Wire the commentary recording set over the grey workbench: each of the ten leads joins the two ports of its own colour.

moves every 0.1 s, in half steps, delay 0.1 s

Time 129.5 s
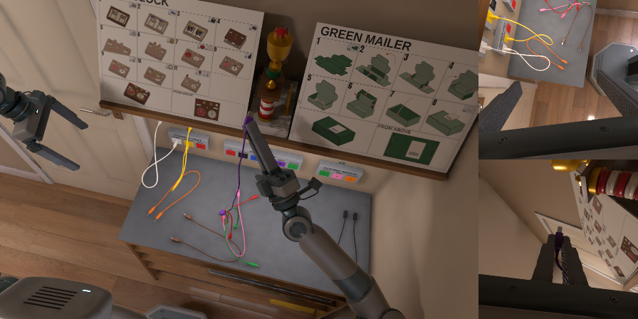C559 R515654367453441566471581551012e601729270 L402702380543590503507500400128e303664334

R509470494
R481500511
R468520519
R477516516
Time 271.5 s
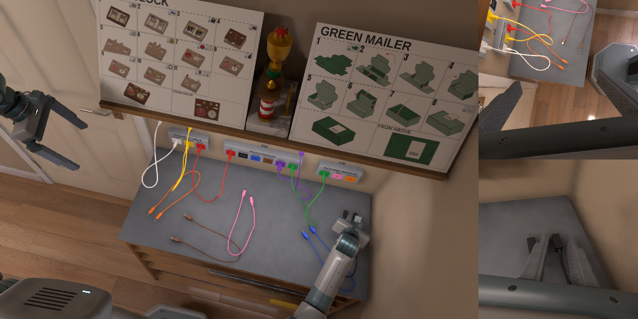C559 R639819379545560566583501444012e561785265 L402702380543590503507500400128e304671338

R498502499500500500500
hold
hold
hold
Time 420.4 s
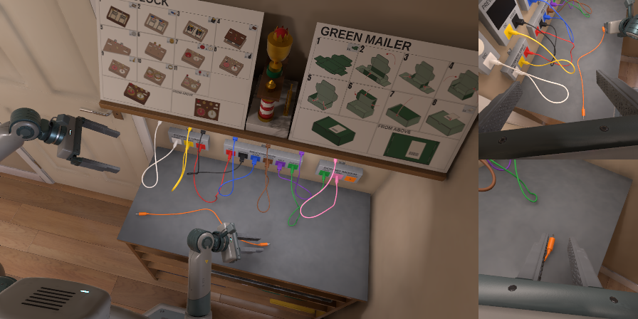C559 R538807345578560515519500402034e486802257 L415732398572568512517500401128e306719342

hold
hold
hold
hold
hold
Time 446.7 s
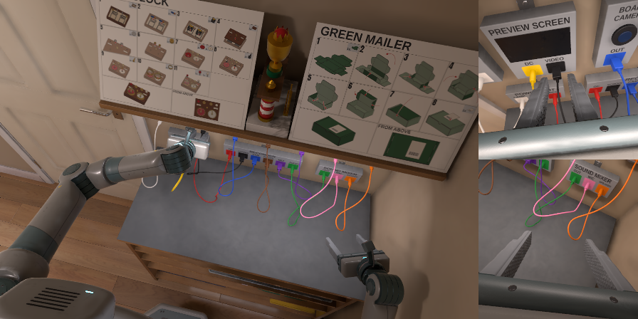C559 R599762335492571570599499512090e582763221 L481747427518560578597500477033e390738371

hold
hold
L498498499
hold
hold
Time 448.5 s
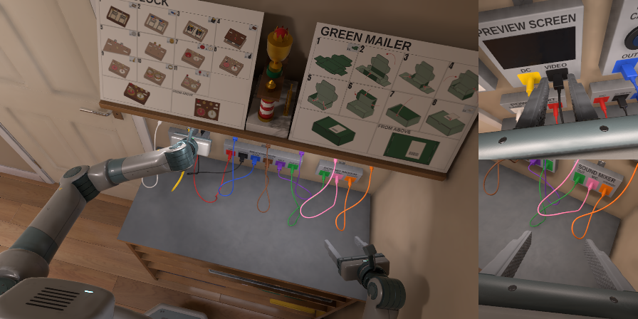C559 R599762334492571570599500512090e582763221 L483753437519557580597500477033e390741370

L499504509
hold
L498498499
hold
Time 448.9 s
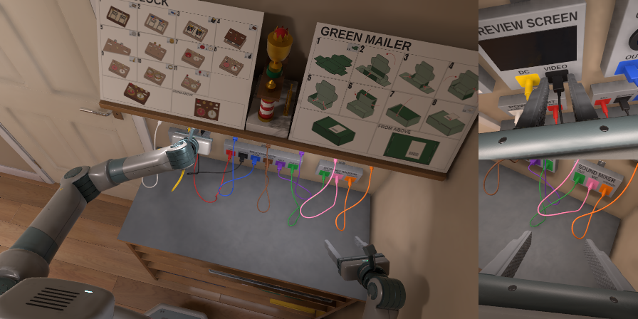C559 R599762334491571570599500512090e582763221 L483754438519557580597500477033e390741370

L497498498500500500467
L497498498
hold
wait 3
L499498502497500501500
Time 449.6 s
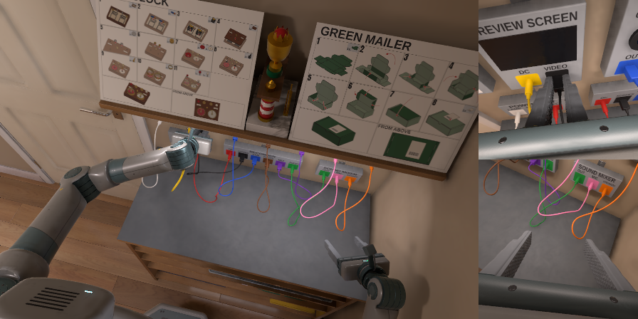C559 R599762334491571570599500512090e582763221 L483754438519557580597500477017e390741370

L499496504493500500500
L501498510
L503498517498500499500
L503498521e505490503
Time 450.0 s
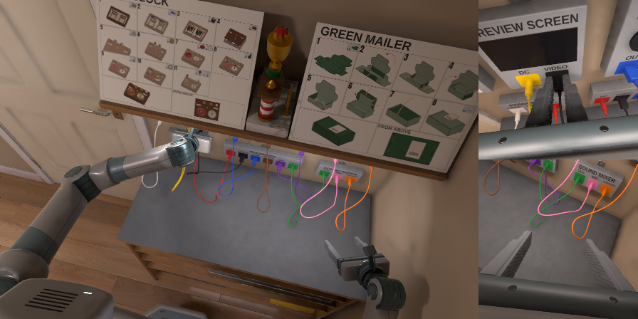C559 R599761334491571570599500512090e582763221 L483754438518560578597500478017e391740370

L504498527
hold
hold
L504500527507500497500
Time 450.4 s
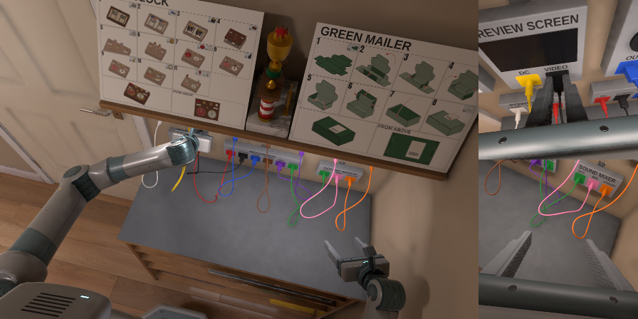C559 R598761333492571570599500512090e582762221 L483754438518560578597500478017e391739371

hold
hold
L502500518507500497500
L501500513509500497500
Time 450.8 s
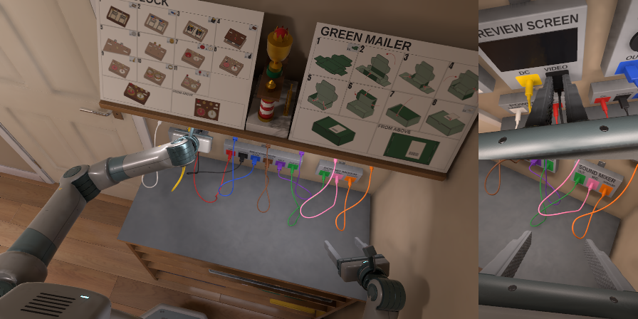C559 R598761333492571570599500512090e582762221 L483754438518560578597500478017e391739371

L502500518512500496500
L504500522
L504498519501500498500
L503498517493500500500
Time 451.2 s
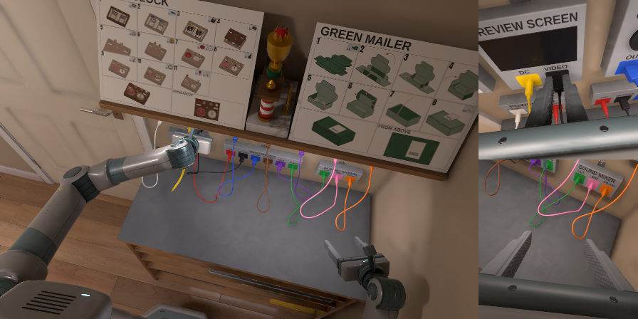C559 R599761334492571570599500512090e582762221 L483754438518558579597500478017e391740370

L504498522496500499500
L505498528504500498500
L506498531
hold
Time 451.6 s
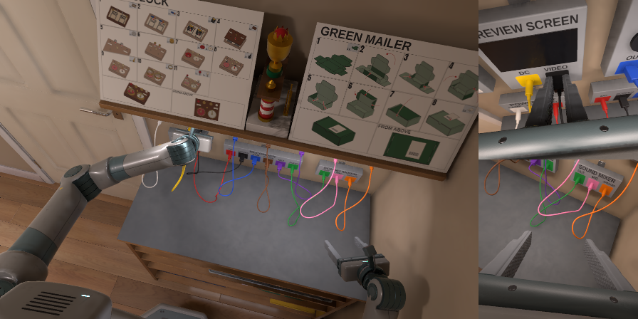C559 R598761333492571570599500512090e582762221 L483754438517561578597500478017e392739371

hold
hold
L503498517505500496500
L501498506502500497500
L498498499
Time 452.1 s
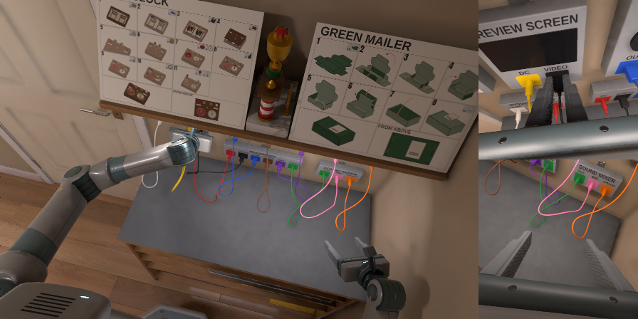C559 R599761334492571570599500512090e582762221 L483754438517560578598500478017e392740371

L497498493
hold
hold
hold
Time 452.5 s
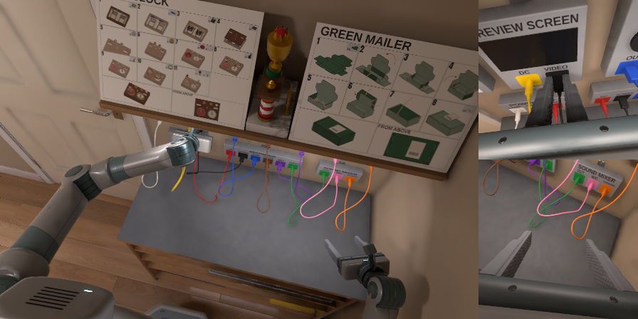C559 R599762335492571570599500512090e582762221 L483754438518560578598500478017e391740371

hold
hold
L499498494500500500516
hold
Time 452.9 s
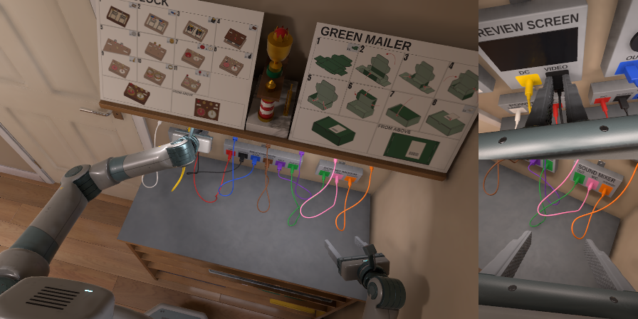C559 R599762334492571570599500512090e582762221 L483754438518560578598500478018e391740370

hold
hold
L495496497
L491484477e495492504
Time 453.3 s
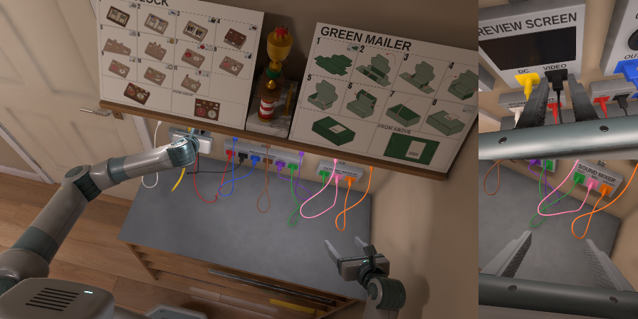C559 R599762334491571570599500512090e582762221 L483754437518560578598500478033e391740370

L486468457498502499500
L479458435500506500500
L470456422499514502500
L456462415499524502500
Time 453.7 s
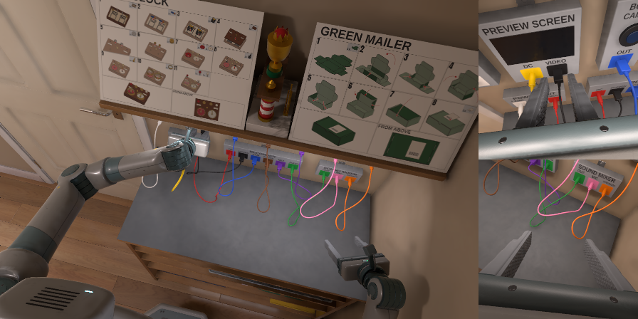C559 R599762334491571570599500512090e582762221 L480748428521560577597500474033e387739371

L441468415496534502500e405496499
L426472419496542502500e375492493
L414474423496546502500e356486485
L406478428498548503500
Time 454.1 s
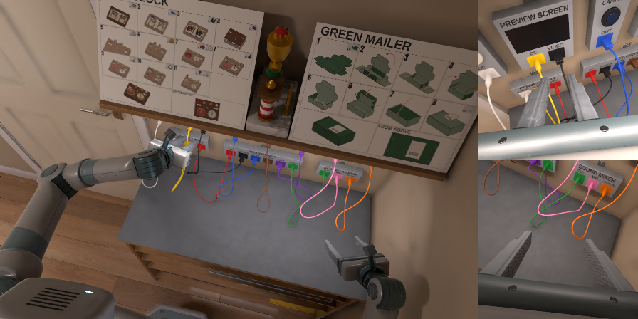C559 R599762334491571570599500512090e582763221 L469743414537561570588500453033e367738370

L403478433498548503540
L400478438497548505540
L398478441495548504540
L394480443495548504540
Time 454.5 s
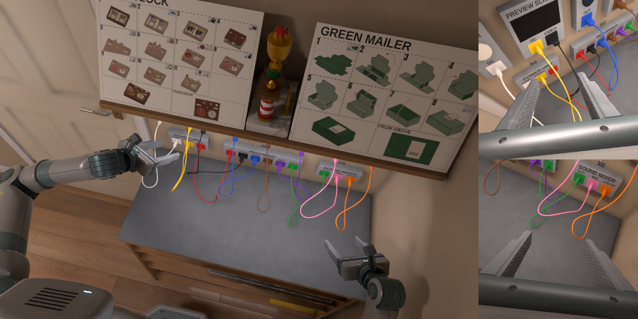C559 R599762334491571570599500512090e582763221 L452740403553563556572502430075e340733363

L393480445496548502540
L390480445496548502524
L390478448496548502500
L393478452496546502500
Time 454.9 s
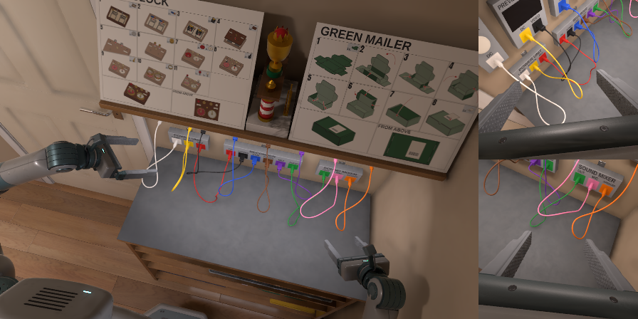C559 R599761334491571570599500512090e582763221 L433737393565566538549501413128e313724348

L399480456497544501500
L419484467497534501500
L442488475498524499500
L468492486
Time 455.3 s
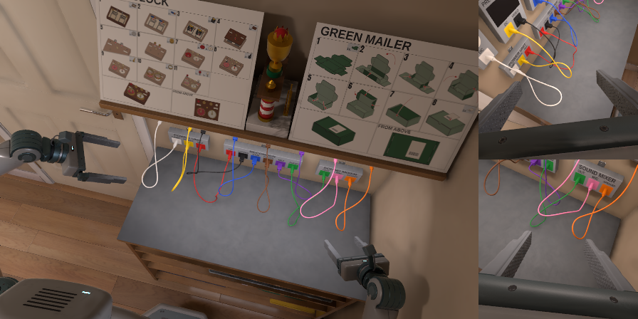C559 R598761334492571570599500512090e582763221 L418734387572566520527500404128e300717335

L487496494500506500500
hold
hold
hold
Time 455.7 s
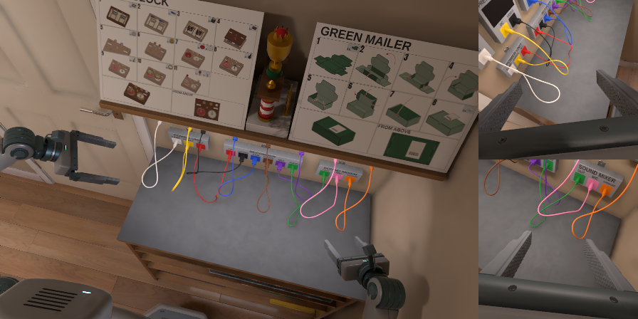C559 R599762334492571570599500512090e582763221 L417734387572567519526500403128e299716333

hold
hold
L499500497
hold
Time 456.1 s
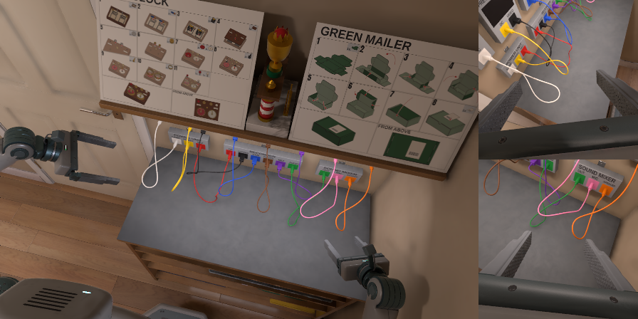C559 R599761334492571570599500512090e582763221 L417734387572567519526500403128e299716333

hold
hold
hold
hold
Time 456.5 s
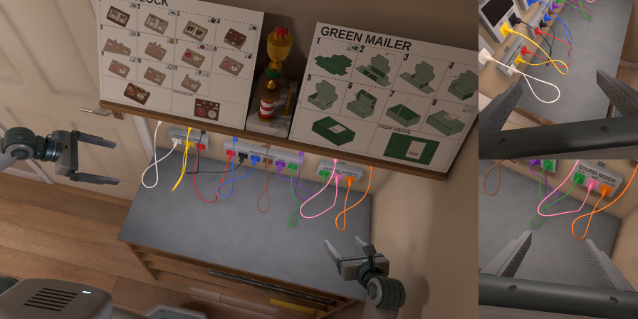C559 R599761334492571570599500512090e582763221 L417734387572567519526500403128e299716333

done
